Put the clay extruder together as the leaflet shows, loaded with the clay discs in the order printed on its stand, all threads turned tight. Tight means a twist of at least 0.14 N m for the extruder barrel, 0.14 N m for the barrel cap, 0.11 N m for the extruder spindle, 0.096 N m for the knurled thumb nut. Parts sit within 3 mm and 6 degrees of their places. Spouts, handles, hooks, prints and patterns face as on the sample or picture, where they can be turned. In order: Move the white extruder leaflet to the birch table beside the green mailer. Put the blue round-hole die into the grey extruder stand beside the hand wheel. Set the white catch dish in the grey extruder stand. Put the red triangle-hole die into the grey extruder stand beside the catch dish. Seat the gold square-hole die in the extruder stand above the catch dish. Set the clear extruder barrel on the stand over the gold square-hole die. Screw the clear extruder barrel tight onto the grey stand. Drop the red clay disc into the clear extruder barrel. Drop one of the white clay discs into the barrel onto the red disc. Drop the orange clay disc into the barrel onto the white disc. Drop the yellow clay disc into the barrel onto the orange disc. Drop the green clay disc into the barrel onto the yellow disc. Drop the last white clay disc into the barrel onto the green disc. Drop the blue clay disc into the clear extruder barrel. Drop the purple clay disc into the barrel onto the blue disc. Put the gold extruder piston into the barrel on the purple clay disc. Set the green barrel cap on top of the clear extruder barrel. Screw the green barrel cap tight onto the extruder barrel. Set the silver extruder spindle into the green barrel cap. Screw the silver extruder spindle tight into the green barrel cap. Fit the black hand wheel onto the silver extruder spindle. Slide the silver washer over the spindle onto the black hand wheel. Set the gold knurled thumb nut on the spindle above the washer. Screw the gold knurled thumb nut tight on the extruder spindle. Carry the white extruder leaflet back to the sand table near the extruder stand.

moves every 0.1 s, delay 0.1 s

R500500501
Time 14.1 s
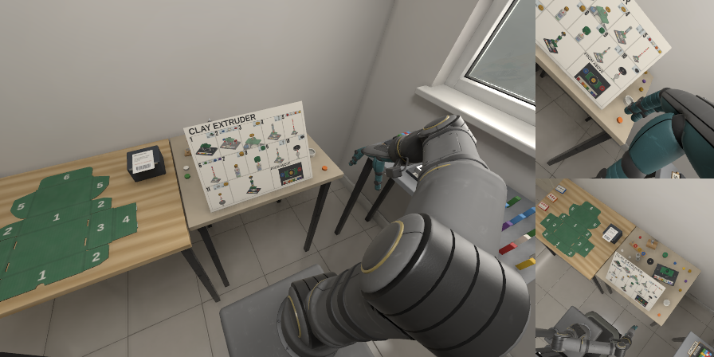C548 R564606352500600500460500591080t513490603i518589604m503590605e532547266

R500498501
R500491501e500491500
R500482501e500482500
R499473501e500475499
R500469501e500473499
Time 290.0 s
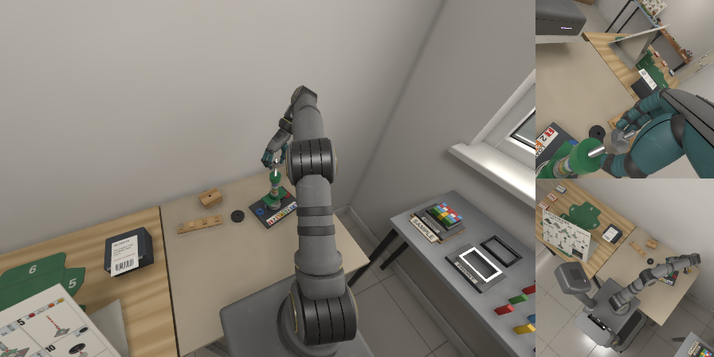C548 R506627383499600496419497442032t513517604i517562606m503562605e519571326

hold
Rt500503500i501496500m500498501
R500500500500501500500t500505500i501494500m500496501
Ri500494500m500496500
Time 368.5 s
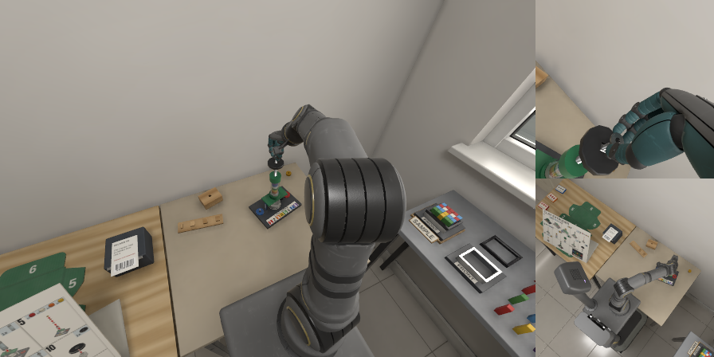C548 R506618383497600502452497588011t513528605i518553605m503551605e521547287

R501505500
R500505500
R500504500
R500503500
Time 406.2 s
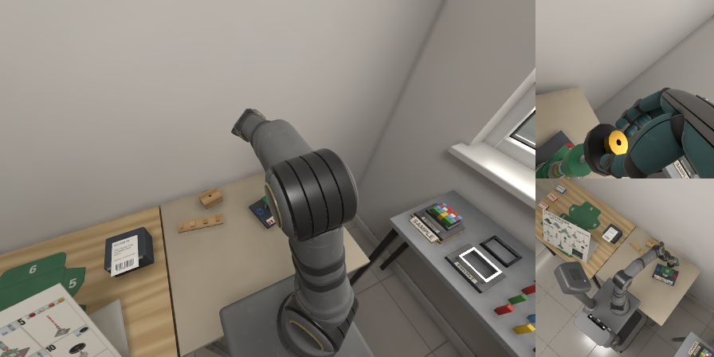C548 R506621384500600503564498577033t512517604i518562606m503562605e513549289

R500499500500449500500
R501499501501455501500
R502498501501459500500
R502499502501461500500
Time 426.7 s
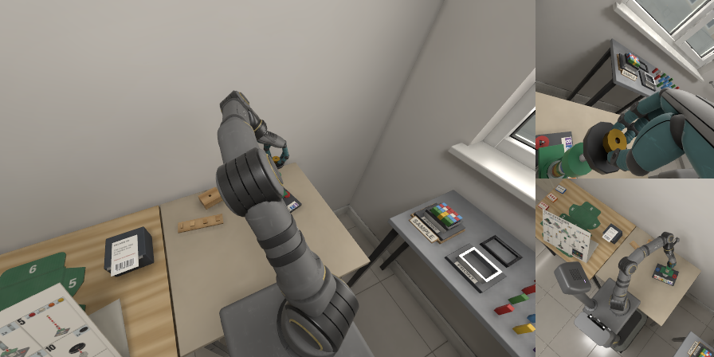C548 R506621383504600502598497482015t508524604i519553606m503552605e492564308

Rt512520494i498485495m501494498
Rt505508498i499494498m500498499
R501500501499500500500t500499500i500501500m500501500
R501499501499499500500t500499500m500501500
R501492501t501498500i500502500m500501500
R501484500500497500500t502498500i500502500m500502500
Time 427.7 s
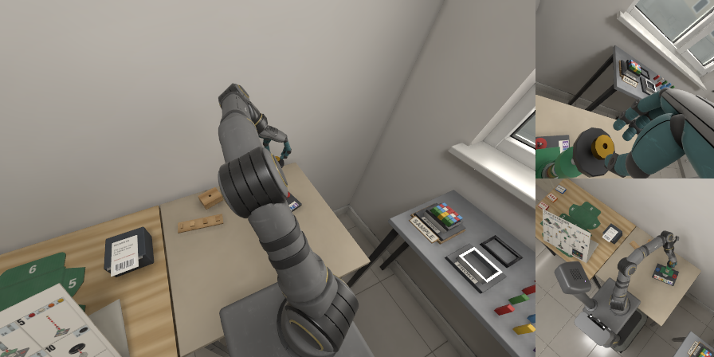C548 R506614382503600502600497491029t509518604i520560606m503559605e494561304

R504476479500476500500
R504479477500476500500
R504485479500479500500
R504490482500484500500t501499500
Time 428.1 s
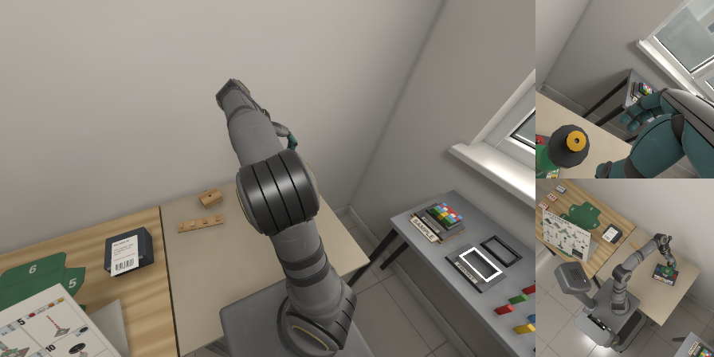C548 R507606376503600503598497518052t512507604i518572605m503572605e504552292

R503495489499490500500
hold
hold
R500500500500500500500
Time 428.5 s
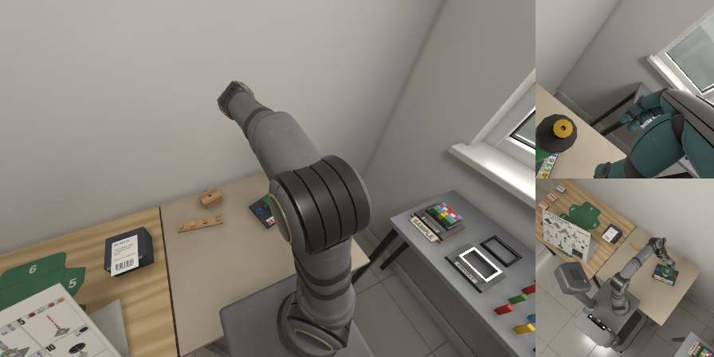C548 R508603371502600503594497533053t513507604i518572605m503572605e512548286

hold
hold
R500500501
B496500500
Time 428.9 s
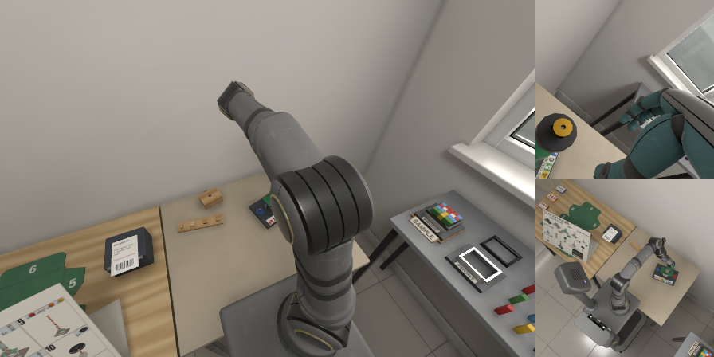C548 R508603371502600504594497533053t513507604i518572605m503572605e512548286

B485500500
B469499500
B456499500
B447499500
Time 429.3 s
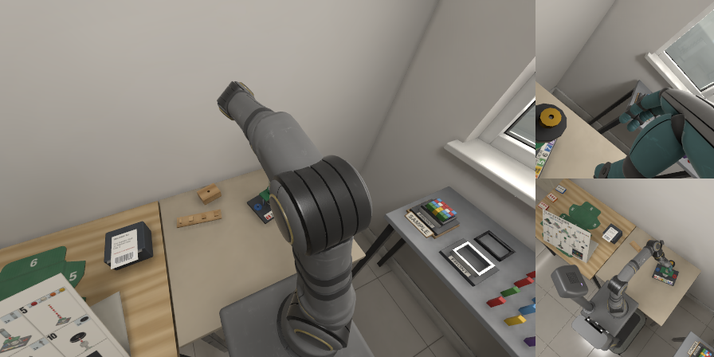C548 R508604371502600503594497533053t513507604i518572605m503572605e512548287

B445499500
B448499500
B457500501
B471500501
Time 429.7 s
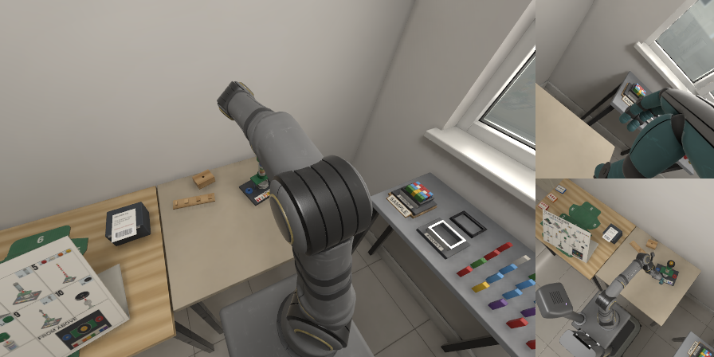C548 R508603371502600504594497533053t513507604i518572605m503572605e511548289

B487500500
B497505499
B500515500
B498527500
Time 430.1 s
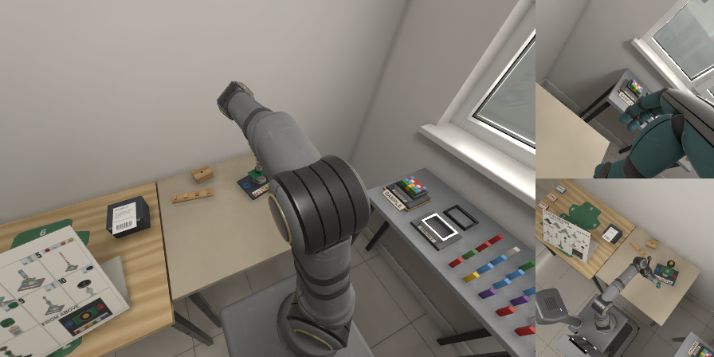C548 R507604371502600503594497533053t513507604i518572605m503572605e512548286

B496539500
B495548499
B495555499
B494561499
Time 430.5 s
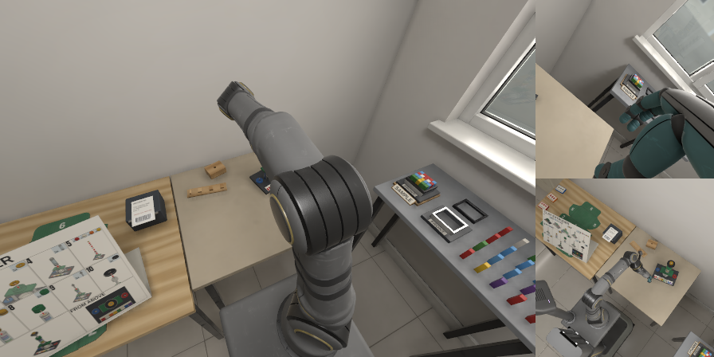C548 R508603371502600503594497533053t513507604i518572605m503572605e515548287

B493565499
B493566499
B494564499
B494560499
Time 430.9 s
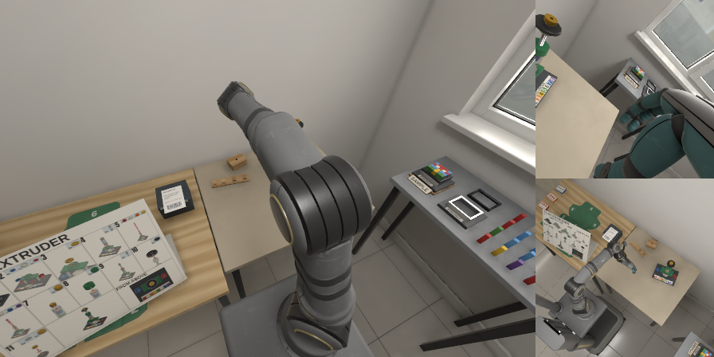C548 R508603371502600504594497533053t513507604i518572605m503572605e516548288

B494555499
B495548499
B496538500
B497527500
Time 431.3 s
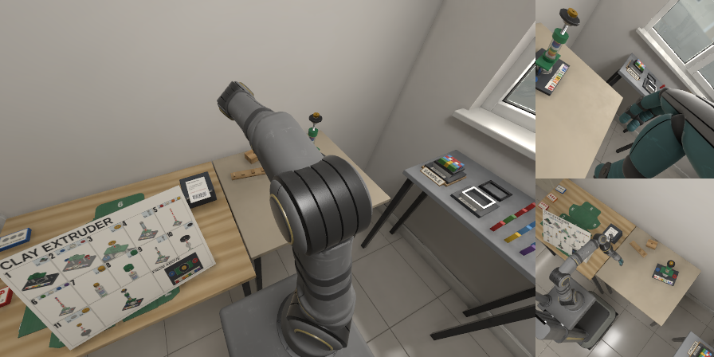C548 R508603371502600504594497533053t513507604i518572605m503572605e515548288

B498516500
hold
hold
hold
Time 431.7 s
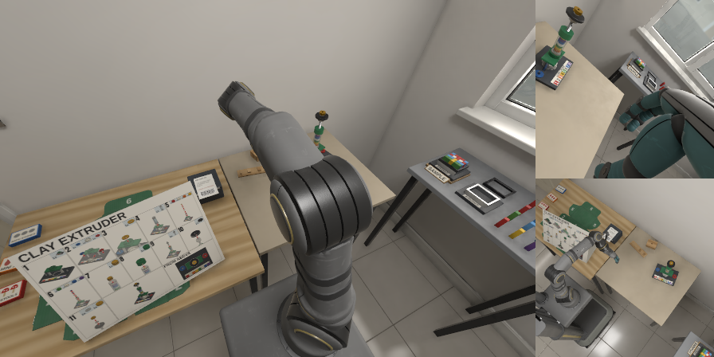C548 R508603371502600504594497533053t513507604i518572605m503572605e513548286

hold
hold
hold
hold
R492498497500499500500t500506500i500495500m501495500
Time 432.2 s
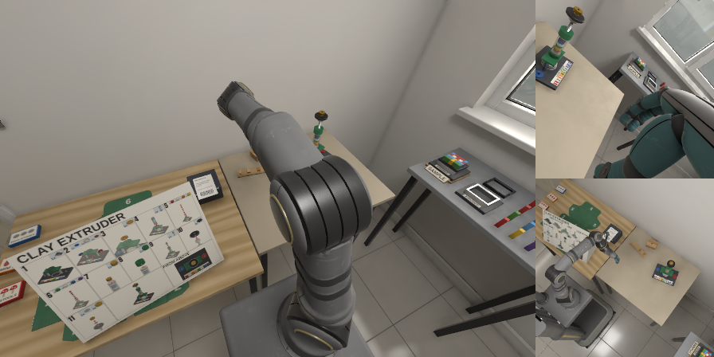C548 R508603371502600504594497533053t513507604i518572605m503572605e512548286

R482496493500498500500i500494500
R467496488499493501500t500506500i500494500m500495500
R456497484499487501500t500504500i500498500m500499500
R451500481498482502500t500510499i500494499m500497499
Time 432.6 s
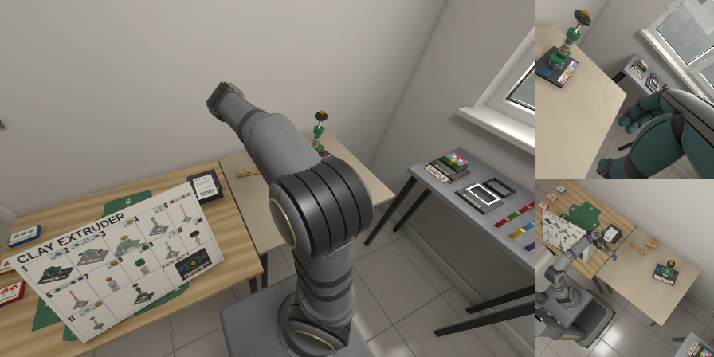C548 R501602368501600503593497537041t513512604i518566605m503567605e512548285

R451501481498478502500t500501500i500498500m500499500
R452502481498477502500t500498500i500501500
R453502482498476502500
R452503482497476502500
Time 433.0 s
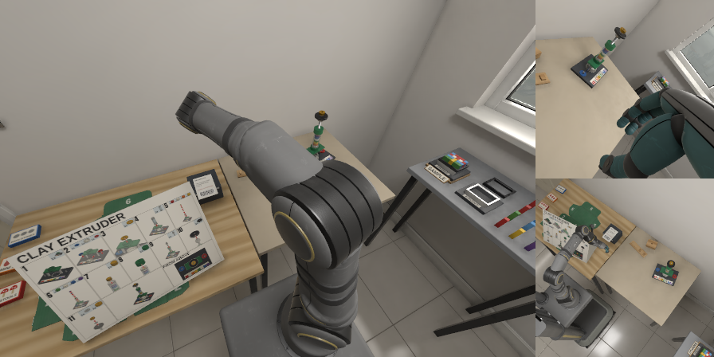C548 R484603362499600501581500559038t513515604i518564605m503566605e513547283

R452504482497475502500
R453504483497475502500
R453504483497475502500
R453504482497476502500
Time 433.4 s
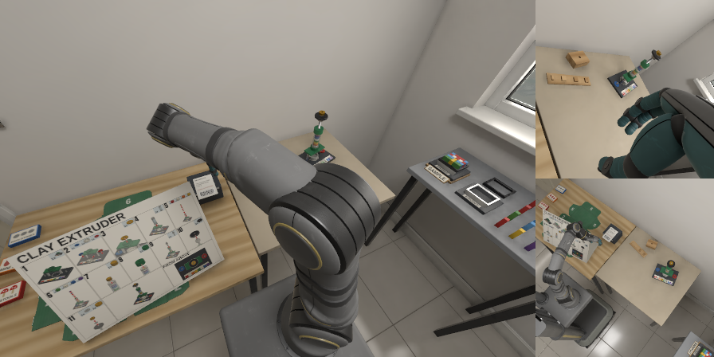C548 R467604355498600498560503580039t513514604i518566605m503566605e513547282

R452505482496476501500
R452505482496476501500
R452505483497476501500
R453505483497476501500
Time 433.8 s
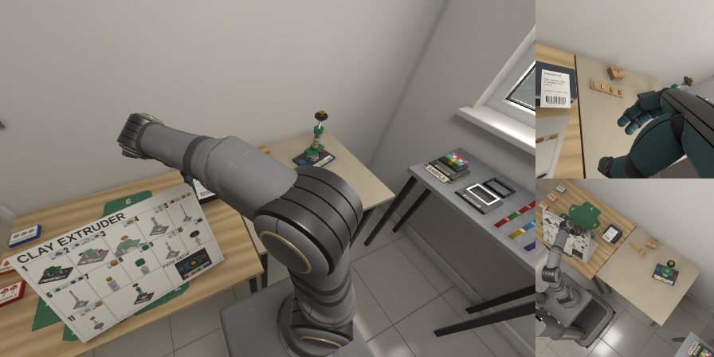C548 R451606349498600493535507593039t513514604i518566605m503566605e509548281

R453505483497475501500
R453506482497475500500
R453506482497475500500
R452506482497476500500
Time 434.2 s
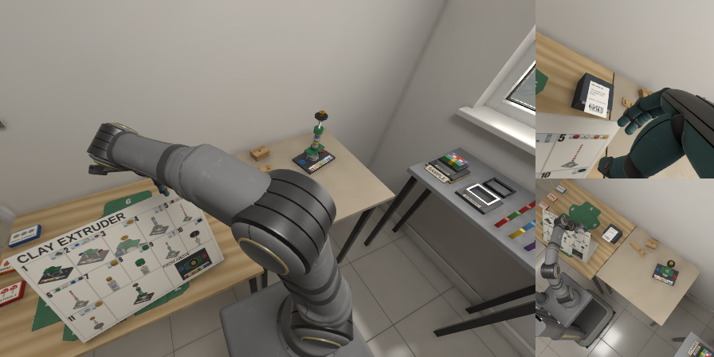C548 R434608342501599489507511599039t513514604i518566605m503566605e503550282

R452507483497476500500
R453507483497476499500
R453508483497476499500
R451509482497478499500e469518503
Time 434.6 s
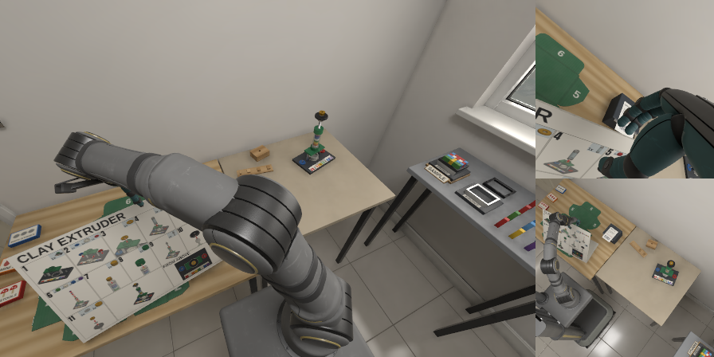C548 R418610336506599487479514597039t513514604i518566605m503566605e495553283

R450510481497481500500
R457511483498487500500
R468510488499492500500
R482507493
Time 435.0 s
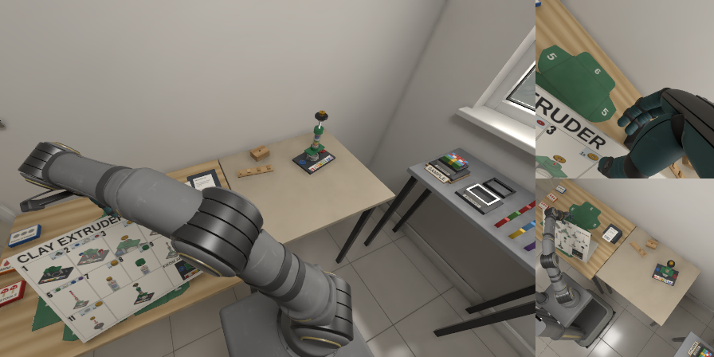C548 R402614330510598485459517590039t513514604i518566605m503566605e485560284

hold
R499501500
hold
hold
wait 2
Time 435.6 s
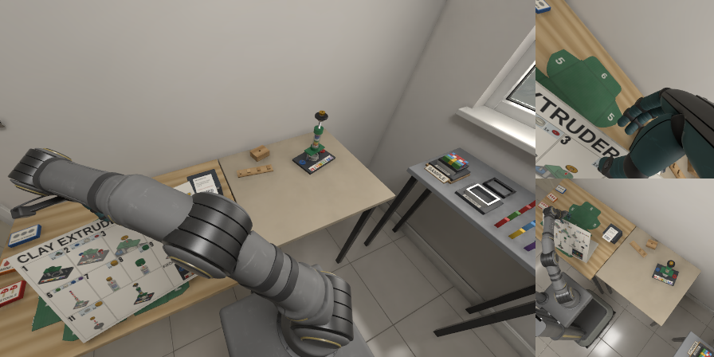C548 R399615329510598485458517589039t513514604i518566605m503566605e481563285

R502499501
R502499502
hold
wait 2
R499503501t500502501i500498501m500497500
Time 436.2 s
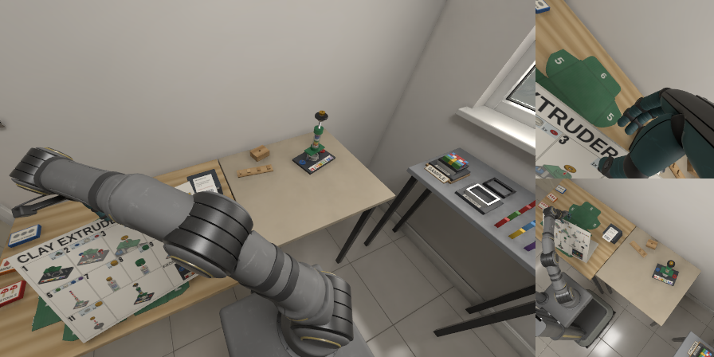C548 R399615329510598485458517589039t513514604i518566605m503566605e481562285

R498507501t500508501i500492501m500492500
R498513501t500502500i500499500m500499500
R499517500500501501500t501510498i500494499m500496499
R500517499t500504500i500494500m500496500
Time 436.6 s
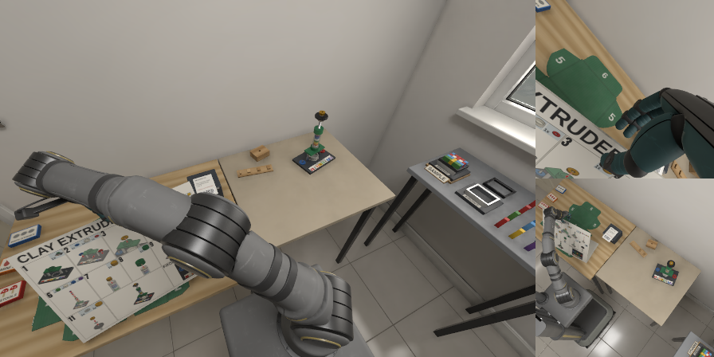C548 R398618329510598486458517589031t513518605i518562605m503562605e481563285

R501513499i500495500
R502508499t499501500i500497500m500496500
Rt500508498i500495498m500497499
Rt500501500i500499500m500498500
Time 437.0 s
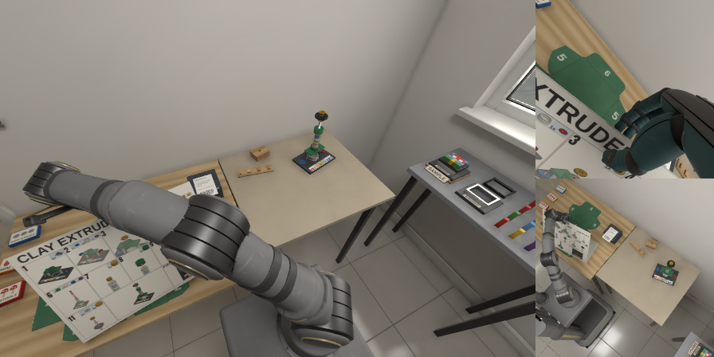C548 R398622329509599486458517589021t513523604i518556605m504556605e480563284

Rt500504499i500497499
Rt501508498i500494499m500497499
Rt500498501i500501501m500501500
Rt500500501i500499501m500496500
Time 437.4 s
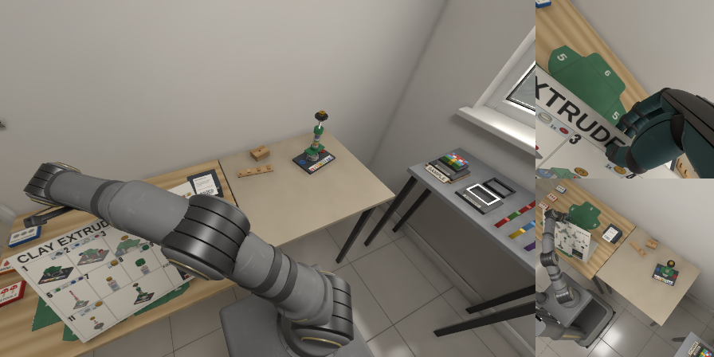C548 R398622328509599485458517589011t513529603i518550604m504554604e480563284

Rt499495501i500498501
R500499501500499500500i500495500m500496500
Rt500497500i500495500m500496500
Ri500495500m500496500
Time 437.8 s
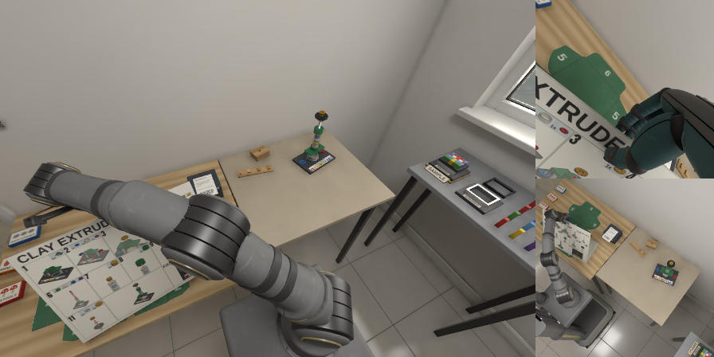C548 R398622328509599486458517589013t513524604i518549605m504551605e480563284

R501500501500499500500i500495500m500496500
R502499499i500495500m500495500
R504496496501501501500m500495500
R507493490503501502500m500497500
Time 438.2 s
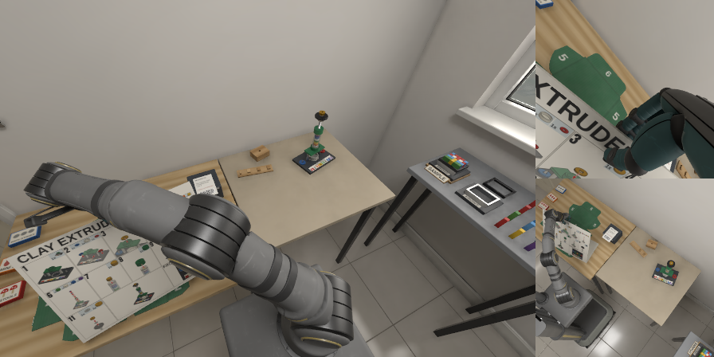C548 R399622328509599486457517589008t513524604i518544606m504545605e481563284

R511489485505501503500t500505499i499496498m500500499
R515487478507500504500t501509498i499494497m500500498
R519485473509500505500t501511497i499494497m500499498
R522485469510500506500
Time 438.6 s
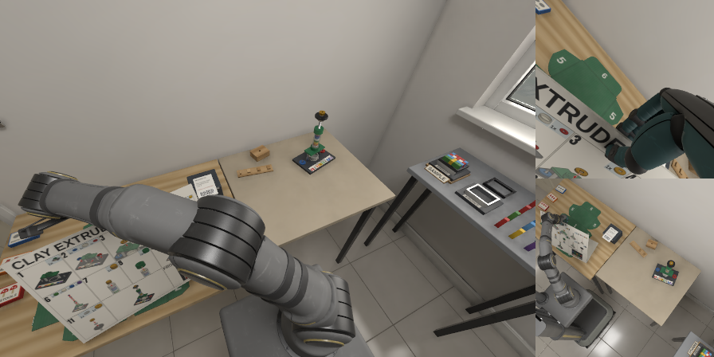C548 R402619323506600492458510590001t513528603i517540604m504544604e486559280

R523485466510500507500i500494498m500498500
R523487468509500507500
R520490471508500506500
R516493478507500504500i499493497m500497499
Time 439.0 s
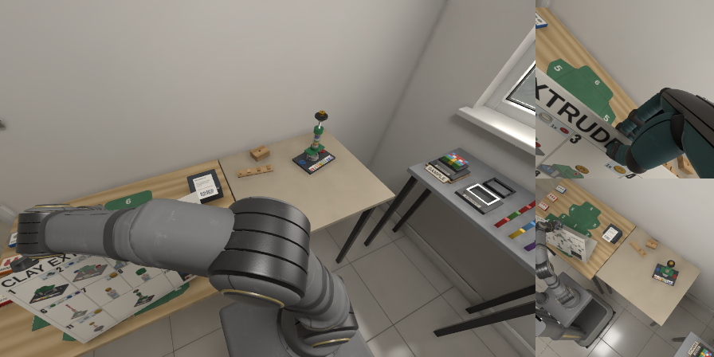C548 R409615312497600504457496590000t513529603i518540605m503543604e498551274

R512495484505500503500t500507498
R508493490
R505489495t501508498
R503484499
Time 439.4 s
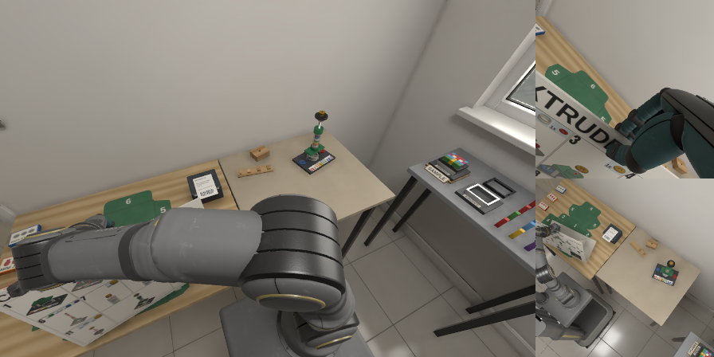C548 R413613307494599509458489590000t513529603i519539604m503543604e505549273

R503479501
R509477505
R517477509
R528479515500501500500
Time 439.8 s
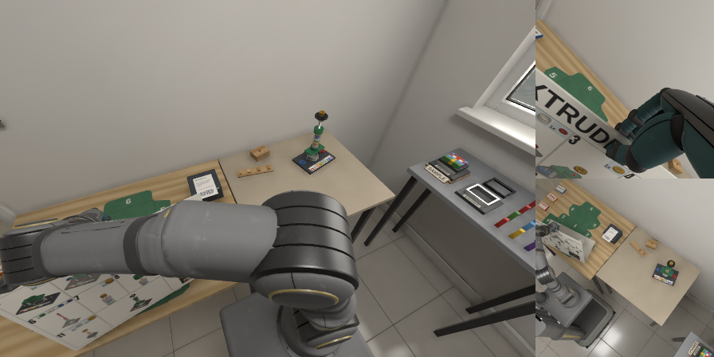C548 R414606307494599509458489590000t513529604i519539605m503543604e507548274

R538481521
R547484525
R554487528500502500500
R557490530
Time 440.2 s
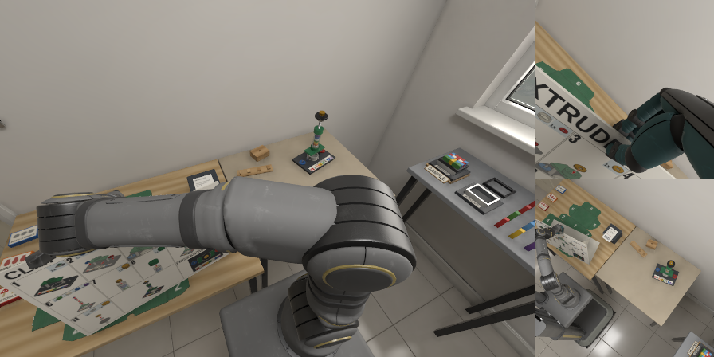C548 R427601314494599509458489590000t513529604i519539605m503543604e519546277

R558492531500502499500e553506511
R558493531500502499500
R558494531500502499500
R558495531500503500500
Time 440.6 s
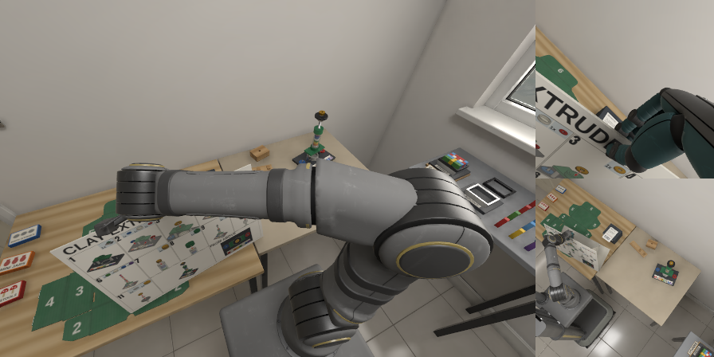C548 R446598324494599509460489591000t513529604i519539605m503543604e537548280

R558496531e548519501
R558497530500502500500i498493497m501497498e546522499
R558498530500502499500e544524497
R559498530500503499500e540525494
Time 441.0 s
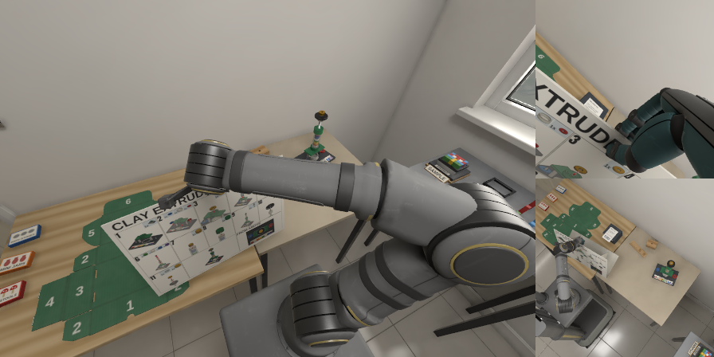C548 R466597334494599510463489592000t513529604i518540605m504543604e554554281

R559499531e536526492
R558499531500502500500e533526490
R558500531500502500500e529526490
R558500531500502499500e525525490
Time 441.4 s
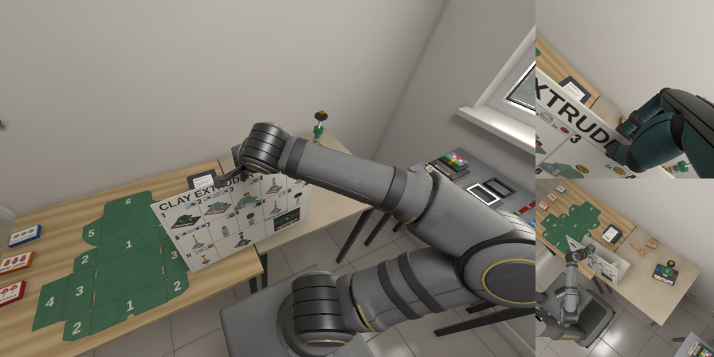C548 R486597344494599510465489593000t513529604i517540605m504542604e567563278

R558501531500503499500e521524490
R557501530e518522491
R557501530500503500500e516521493
R558501530e514520495
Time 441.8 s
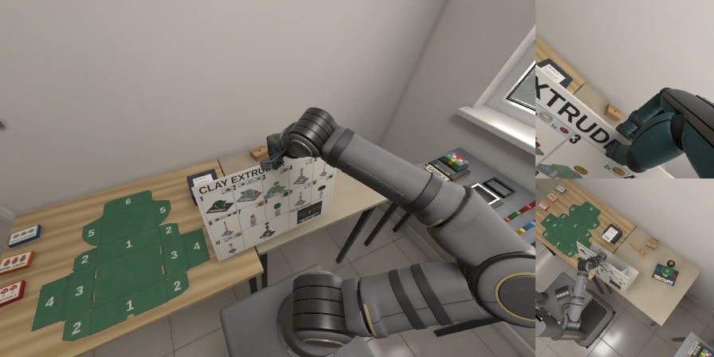C548 R506597354495599510467489594000t513528604i517540605m504542604e575571275

R558502531500502499500e513519497
R558503531501502499500e511517500
R557504531501503499500e510516502
R556504530
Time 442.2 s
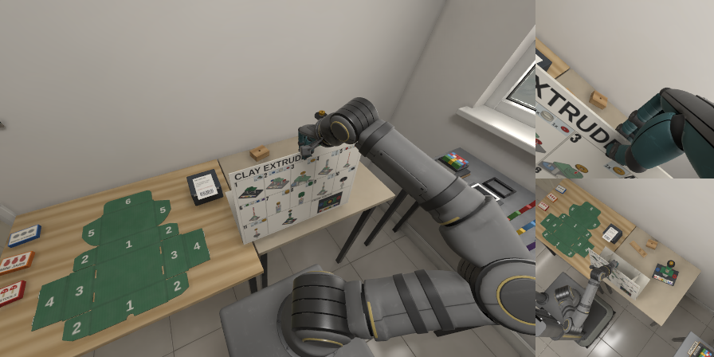C548 R526599365495599510469489595000t513528604i517540605m504542604e579578274

R553504528500502500500
R548505525
R540505522
R531506517
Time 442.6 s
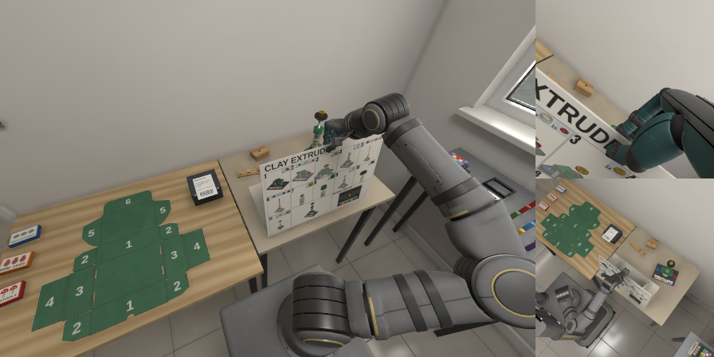C548 R543601374495599510471489595000t513528604i517540605m504542604e582583276

R522505512e499499502
R513504507e498496499
hold
R502500502
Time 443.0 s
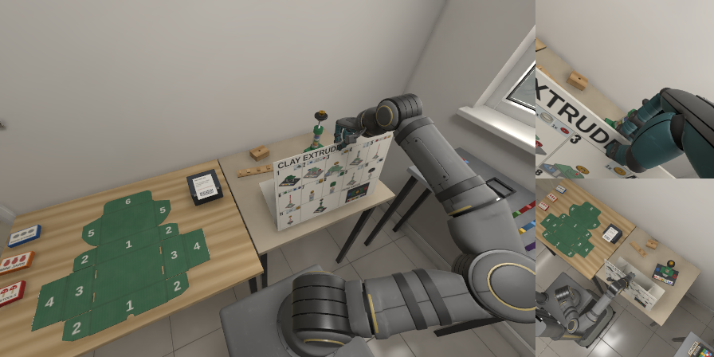C548 R551602378495599510471489595000t513528604i517540605m504542604e582584277

hold
R499499501
hold
hold
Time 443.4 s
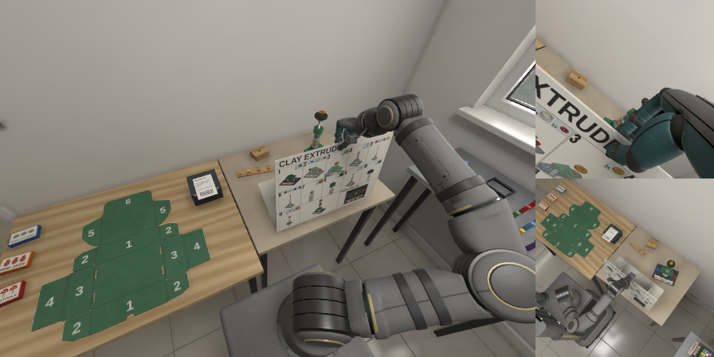C548 R551603378495599510471489595000t513528604i517540605m504542604e582583277

Rt502509498m499498500
R499499500
R498499500
hold
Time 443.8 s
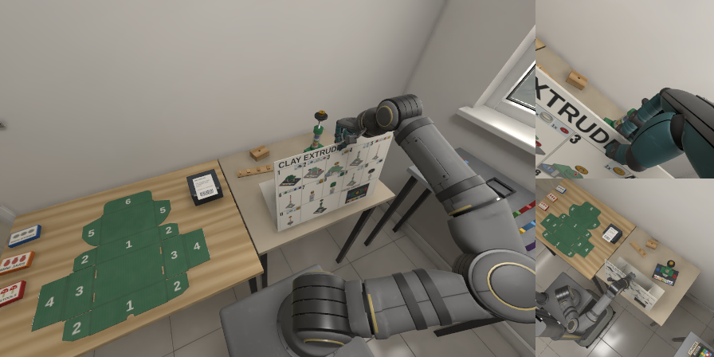C548 R551603378495599510471489595000t513529604i517540605m503542605e582583277

hold
hold
R499502500499499500500
R499506500499498499500
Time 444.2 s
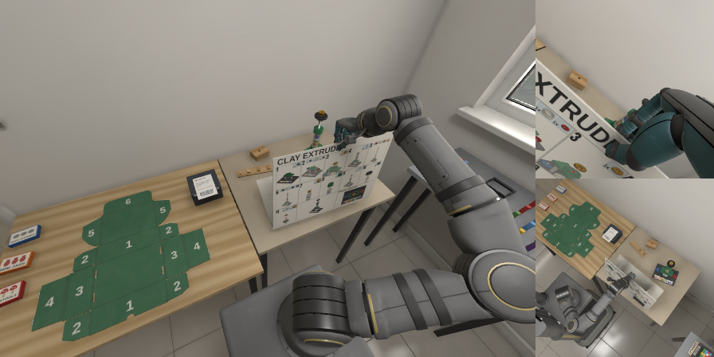C548 R551603378495599510471489595000t513529604i517540605m503542605e582583277

R499511501498496499500
R499514501497495498500
R499516502
R498516503
